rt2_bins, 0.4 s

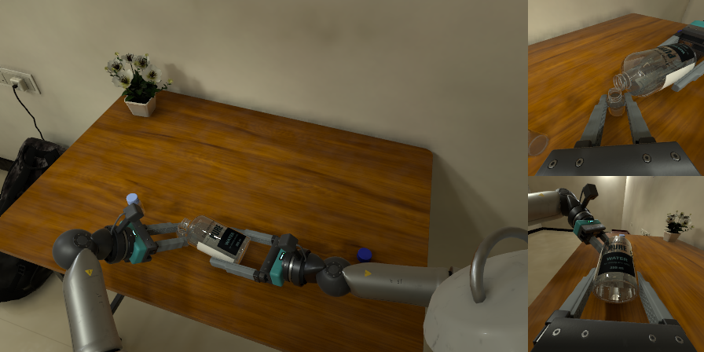R 305 423 792, 8 97 -21, 100 -9 0, 67. L 318 521 773, 69 -48 -54, -56 -83 1, 31. Camera -63 228 1458, 64 20 -74, 32 -95 1

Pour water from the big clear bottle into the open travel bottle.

0 128 128 127 128 128 128 67 128 128 128 128 128 128 172
